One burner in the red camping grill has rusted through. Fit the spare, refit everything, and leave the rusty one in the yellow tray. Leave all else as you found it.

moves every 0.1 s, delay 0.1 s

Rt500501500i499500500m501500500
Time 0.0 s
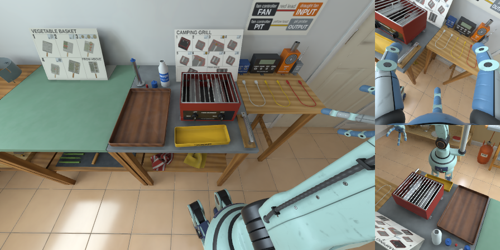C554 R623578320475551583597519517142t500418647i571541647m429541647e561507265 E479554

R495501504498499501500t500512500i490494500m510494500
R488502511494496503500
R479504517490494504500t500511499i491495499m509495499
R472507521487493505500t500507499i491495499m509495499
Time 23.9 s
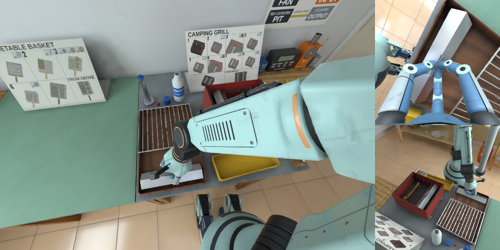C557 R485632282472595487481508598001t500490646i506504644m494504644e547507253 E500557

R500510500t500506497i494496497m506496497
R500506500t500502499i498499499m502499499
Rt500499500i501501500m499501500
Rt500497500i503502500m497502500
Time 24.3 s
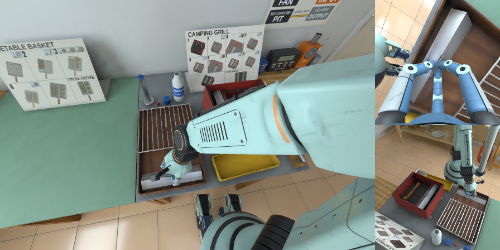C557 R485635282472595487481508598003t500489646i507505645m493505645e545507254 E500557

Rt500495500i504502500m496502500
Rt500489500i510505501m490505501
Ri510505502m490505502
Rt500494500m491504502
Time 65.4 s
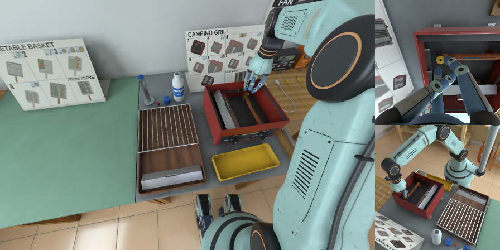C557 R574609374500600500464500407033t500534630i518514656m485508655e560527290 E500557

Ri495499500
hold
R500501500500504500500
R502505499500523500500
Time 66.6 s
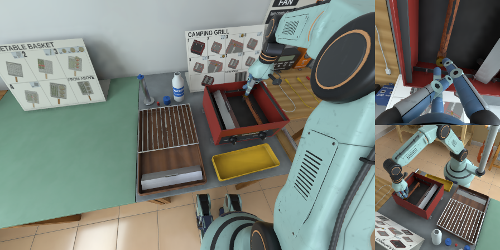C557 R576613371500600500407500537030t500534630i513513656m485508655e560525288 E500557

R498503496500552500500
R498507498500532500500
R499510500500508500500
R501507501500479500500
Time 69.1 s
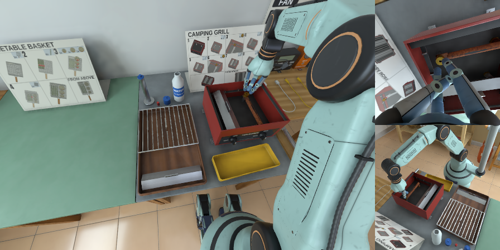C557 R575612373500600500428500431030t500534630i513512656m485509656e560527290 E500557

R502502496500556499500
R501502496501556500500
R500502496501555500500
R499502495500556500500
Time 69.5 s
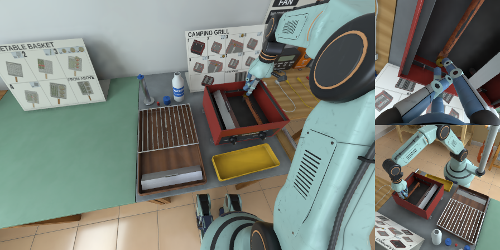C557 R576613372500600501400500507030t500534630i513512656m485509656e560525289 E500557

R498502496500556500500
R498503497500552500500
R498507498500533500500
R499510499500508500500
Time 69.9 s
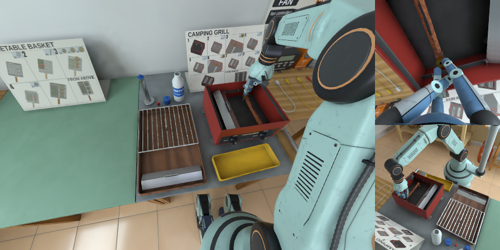C557 R575614370500600501434500575030t500534630i513512656m485509656e560525288 E500557

R501508501499478500500i500501500
R503507503499455500500
R503507505499446500500
R502507505499443500500
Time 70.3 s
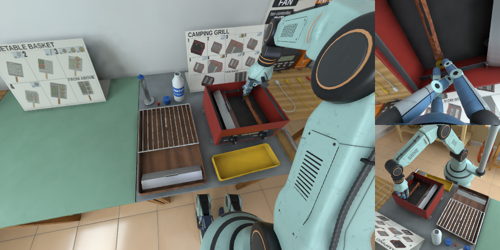C557 R575615371500600500410500544031t500534630i513514656m484507656e560526289 E500557

R501503505500443499500
R501503504500444499500i498496499
R500503505500442500500i499494499
R499503505500442500500i499493499
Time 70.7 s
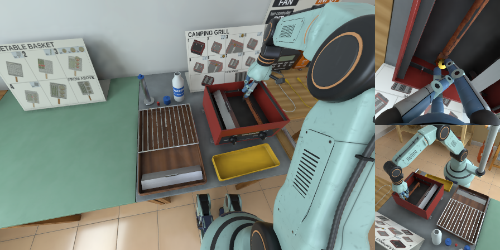C557 R575616373500600500407500463033t500534630i514517656m485508656e561527291 E500557

R498502504500443500500i498492499
R497501504501447500500i499492499
R498493503501466500500i499491499
R499484501i498492499
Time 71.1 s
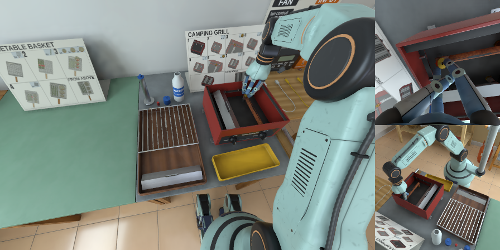C557 R574615374500600500459500409032t500534630i515514656m485508656e560528291 E500557

R500483500i497496499
R500488500i499502500
R500494500i500504501
hold
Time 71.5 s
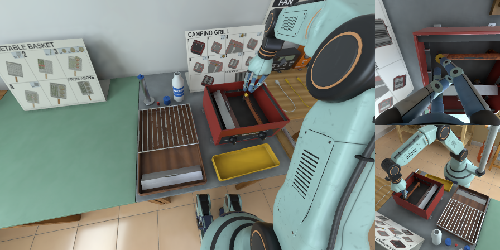C557 R574609374500600500464500407028t500534630i512509655m485508656e560526290 E500557

hold
Ri499501500
hold
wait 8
R502501500500516500500
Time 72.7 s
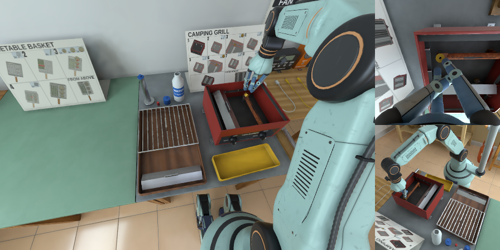C557 R574609374500600500464500407030t500534630i513512656m485508656e560526290 E500557

R505502499500534500500
R507503499500546500500
R507503498500552500500
R506502498500550500500
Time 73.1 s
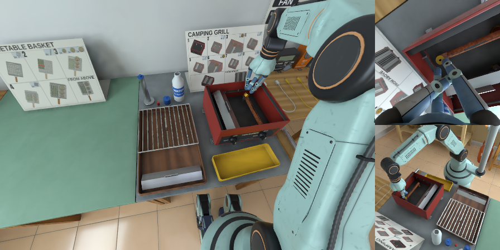C557 R577610373500600500416500446030t500534630i513512656m485508656e561526290 E500557

R504501498500542500500
R502501498500525500500
hold
hold
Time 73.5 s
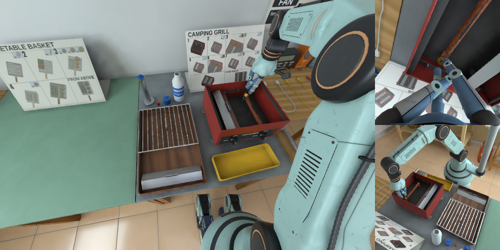C557 R578611373500600500401500483030t500534630i513512656m485508656e561526289 E500557

hold
hold
R502504494499500500500
R504508488
R503509491
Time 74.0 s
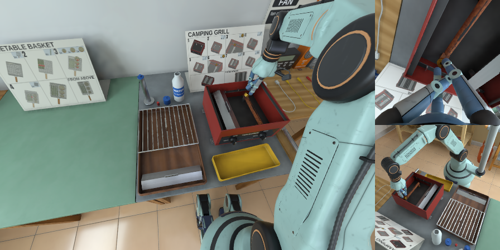C557 R579612370500600499401500483030t500534630i513512656m485508656e561525288 E500557

R500507496
R499505499
R498502500
R497502500m499500500
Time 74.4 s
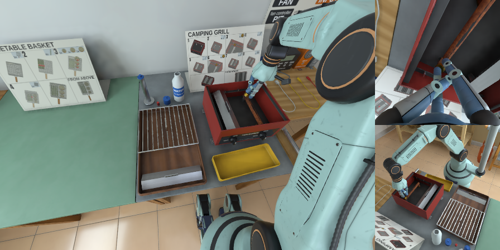C557 R578614369500600500401500483029t500534630i513512656m485507655e561525288 E500557

R496502500
R495502499
R494501499m498503501
R494501499m498505501
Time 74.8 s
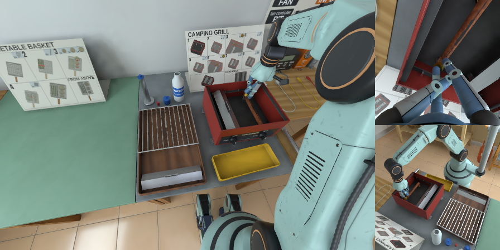C557 R577614369500600500401500483028t500534630i513512656m486504655e560524287 E500557

R495502499m497506501
R497502499m497507501
R498501499
R498497500m496507502
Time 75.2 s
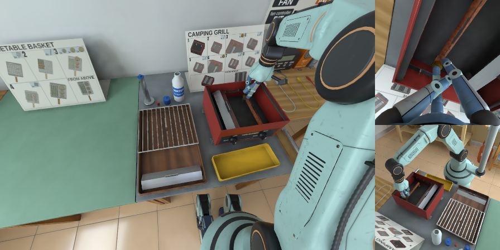C557 R575614369500600500401500483028t500534630i513512656m486505654e560524287 E500557

R498492501m496507502
R500488507m499502501
R503488512m501498500
R503493509m502497499
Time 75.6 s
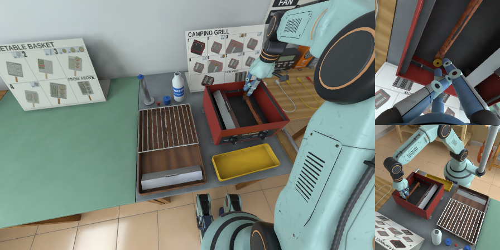C557 R575610372500600500401500483032t500534630i513512656m483511656e560525288 E500557

Rm502497499
hold
hold
hold
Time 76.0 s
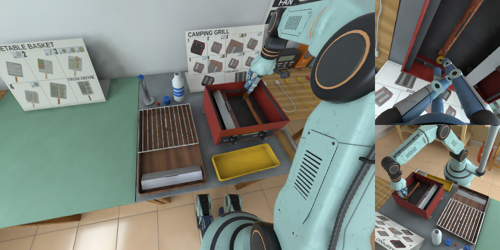C557 R576609372500600500401500483030t500534630i513512656m485508655e560526289 E500557

R499492501500491499500
R499484502500480500500
R499480502500474500500
R499479502500471500500
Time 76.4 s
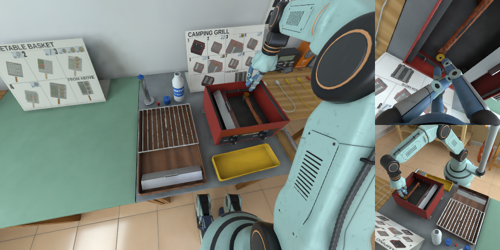C557 R576604373500600500409500459030t500534630i513512656m485508655e560525288 E500557

R498482502500476500500
R499487501500483500500
R500494501500491500500
hold
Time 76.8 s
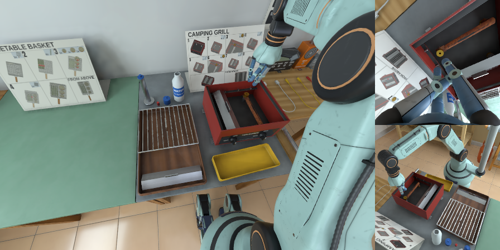C557 R575598373501600500423500436030t500534630i513512656m485508655e560525288 E500557

R500500500
hold
Rt500499501i501500500m499500500
Rt500485512i509504501m491505502
Rt500454524i529514501m473516501
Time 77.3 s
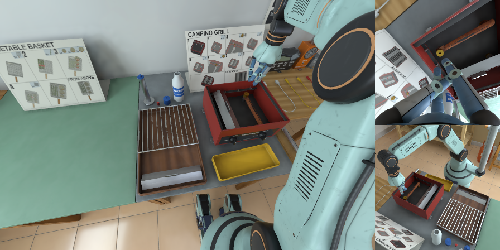C557 R575598373501600500423500436030t500531632i514513656m483509656e560525288 E500557

Rt500424525i547523496m455526496
Rt500403508i550525490m453528490
Ri536518489m465521489
Rt500455491
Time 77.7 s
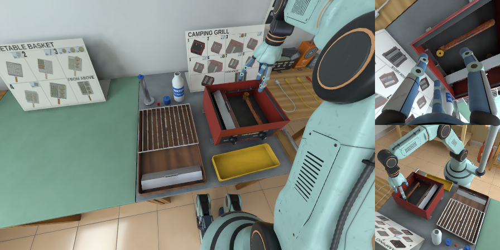C557 R575598373501600500423500436122t500439655i563537650m437536650e560525288 E500557

Rt500478491i508504496m492505496
Rt500491495
Rt500501498i495497500m505497500
Rt500514499i490494500m510494500
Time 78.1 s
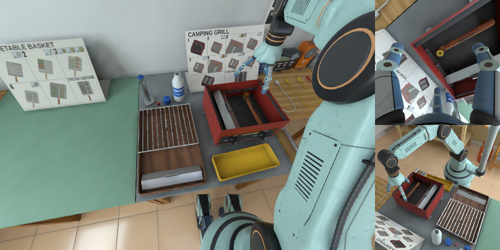C557 R575598373501600500423500436142t500420647i569540647m430540647e560525288 E500557

Ri490494500m510494500
Rt500510499i491495499m509495499
Rt500505500i491495500m509495500
Rt500504500i490494500m510494500
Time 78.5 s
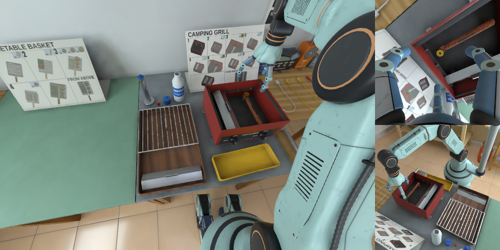C557 R575598373501600500423500436115t500434647i557533647m443533647e560525288 E500557

Rt500504500i490494500m511494500
Rt500506500i490494500m510494500
Rt500507500i490494500m510494500
Rt500508500i490494500m510494500
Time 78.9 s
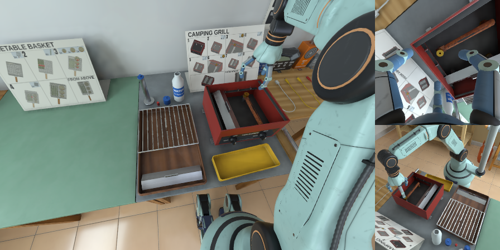C557 R575598373501600500423500436093t500441647i545526647m455526647e560525288 E500557

Rt500508500i490494500m510494500
Rt500509500i490494500m510494500
Rt500509500i489494500m510494500
Rt500511500i489494500m511494500
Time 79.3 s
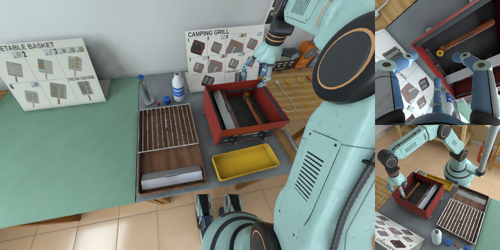C557 R575598373501600500423500436068t500451647i533519647m466519647e560525288 E500557

Rt500512500i489494500m511494500
Rt500512500i490494500m510494500
Rt500512500i495497500m505497500
Rt500513500i496498500m504498500
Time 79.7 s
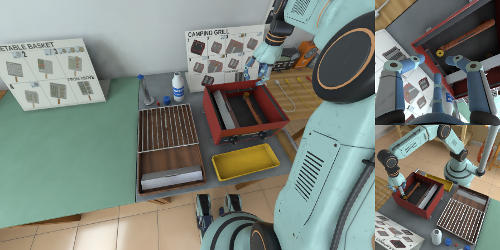C557 R575598373501600500423500436041t500466647i522513647m478513647e560525288 E500557

Rt500502499i497498499m503499499
Rt500505498i491495497m509495497
Rt500502499i498499499m502499499
Rt500509498i493496497m507496497
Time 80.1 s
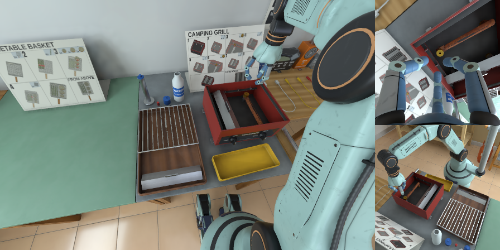C557 R575598373501600500423500436028t500473645i516509645m483510645e560525288 E500557

Rt500512497i489494495m511494495
Rt500500501i503502501m497501501
R500501500t500498502i507504503m493504503
R499506500
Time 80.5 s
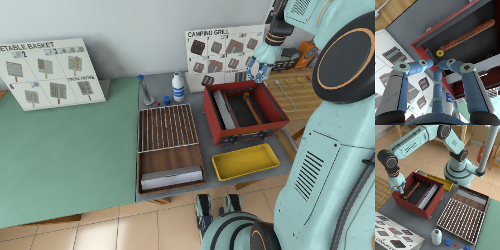C557 R575598373501600500423500436023t500478646i515509645m485509645e560525288 E500557

R498511499
R498513499
R499513499
R499513499
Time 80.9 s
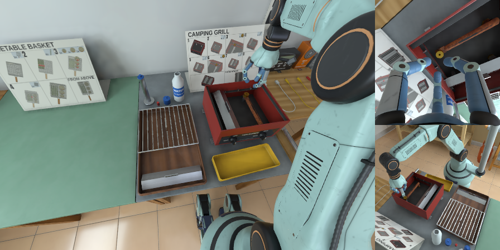C557 R574603373501600500423500436030t500477646i520512647m480512646e560525288 E500557

R498513499
R498513499
R498513499
R498513499
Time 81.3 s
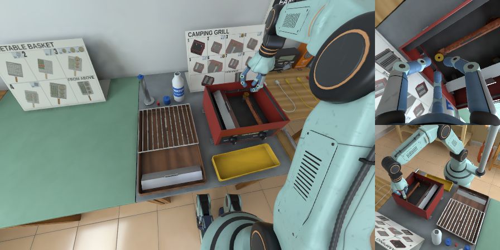C557 R574609373501600500423500436031t500477646i520512647m480512646e559525289 E500557

R499513499
R499512499
R499512500
R499512499500500501500
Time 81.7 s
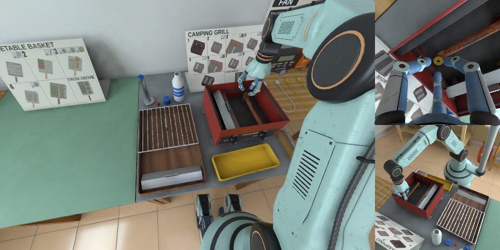C557 R573614372501600500423500436031t500477646i520512647m480512646e559526290 E500557

R500512500
R500511500
R500510500
R500506500
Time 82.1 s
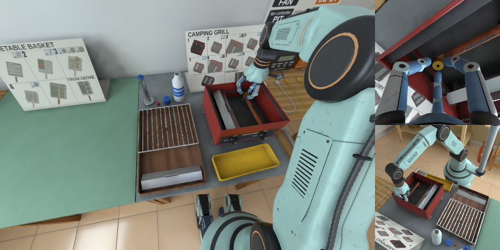C557 R573619372500600500423500436030t500477646i520512647m481513646e560527291 E500557

hold
R500502501m498498500
Rt500505500i497498500m502495500
Rm502496500
Ri497498500
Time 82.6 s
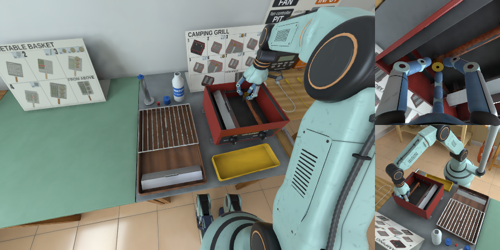C557 R573619372499600500423500436026t500479646i518511646m483513646e560527291 E500557

Rt500505500i497498500m502496500
Rt500499500i501500500m502496500
Rt500499500m502496501
Rt500502499i499499499m499498500
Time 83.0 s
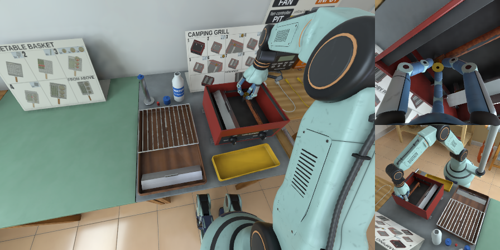C557 R573620372500600500423500436021t500481647i517510647m486510646e560527291 E500557

Rt500508497i492495497m505495497
Rt500513495i485492493m511492492
Rt500515493i481489490m516489490
Rt500512494i485491492m513491492
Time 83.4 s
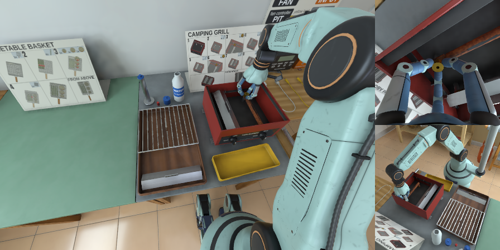C557 R573620372500600500423500436018t500483646i516509646m487509646e560527291 E500557

Rt500510496i488493494m509493495
hold
hold
hold
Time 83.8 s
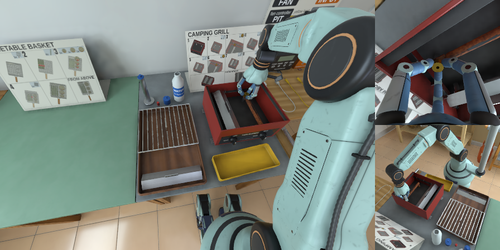C557 R573620372500600500423500436018t500483647i516509646m487509646e560527291 E500557

R500499501
R500498501
Rt500511495i486493493m510493494
R499498500t500512494i485492492m512492493
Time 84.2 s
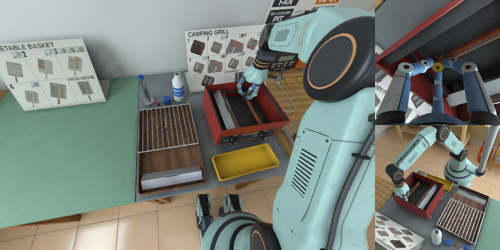C557 R573619372500600500423500436018t500483647i516509646m487509646e560527291 E500557

R499497500t500514494i483491491m514491492
R500494500t500512494i485492492m512492493
R500490500t500513494i483491491m514491492
R500484500t500512494i485491492m512492493
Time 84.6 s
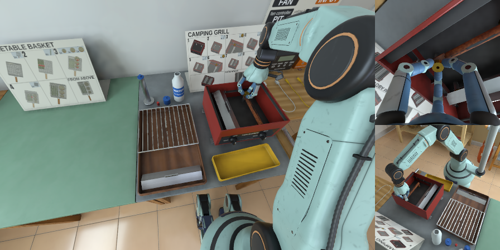C557 R573617372500600500423500436018t500483646i515510646m487509646e560526290 E500557

R500476500t500510496i488493494m510494495
R499467499
R495463494500503500500
R484471482500512500500t500510495
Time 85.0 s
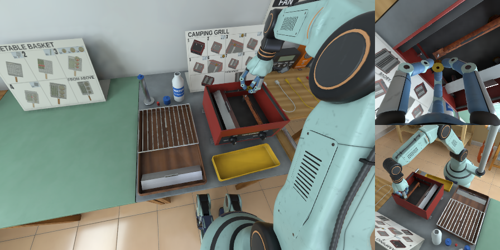C557 R572605372500600500422500437018t500483647i515510646m487509646e559523286 E500557

R472483470500521500500
R464492462500526500500t500511495i486492493m511493494
R462498459499528500500t500512494i485491492m513492493
R460500458499529500500t500513494i483490491m514491492
